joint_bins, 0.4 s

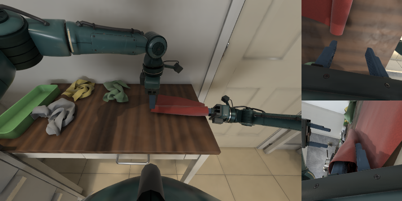R joints 82 59 -123 83 26 58 105, 491 -205 878, 26 96 -6, 46 -18 -87, 18. L joints 110 9 -107 82 111 -79 -27, 472 -9 960, 1 0 -100, -100 8 -1, 60. Torso joints 343. Base. Head 0 42. Camera 113 0 1277, 74 0 -67, 0 -100 0

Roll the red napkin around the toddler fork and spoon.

129 127 126 128 133 126 147 28 128 128 128 128 128 128 128 141 128 128 128 128 128 128
